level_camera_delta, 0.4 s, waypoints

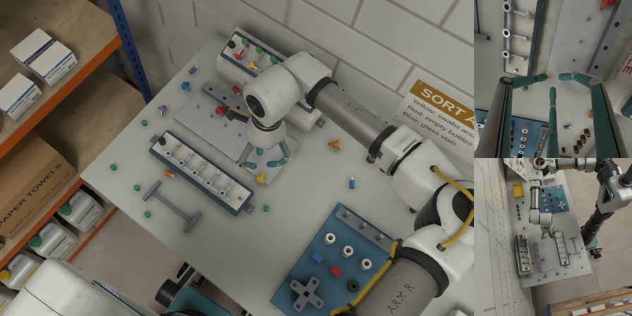R 62 940 382, 0 100 -2, 80 1 60, 28, tips 0 -21 199, 18 10 199, -17 10 199. Base. Camera 1006, 0 92 38, 100 0 0

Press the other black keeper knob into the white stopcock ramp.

R673507452499502501501t500500500i500501500m500500500 B500500500
